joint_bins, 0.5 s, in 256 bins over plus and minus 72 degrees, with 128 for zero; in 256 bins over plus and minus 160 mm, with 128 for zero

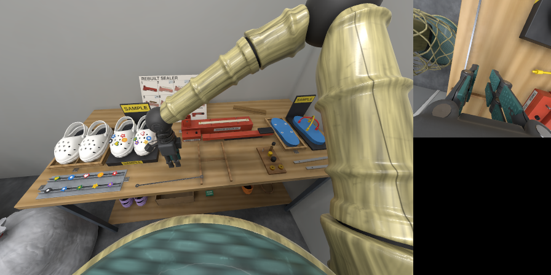R joints 125 3 63 118 -66 -57 -2, 482 176 97, 1 -5 -100, 98 19 1, 27. Torso joints 578. Base. Camera 131 6 609, 70 5 -71, 7 -100 0

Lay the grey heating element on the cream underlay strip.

127 117 127 130 125 135 140 61 128 128 128 128
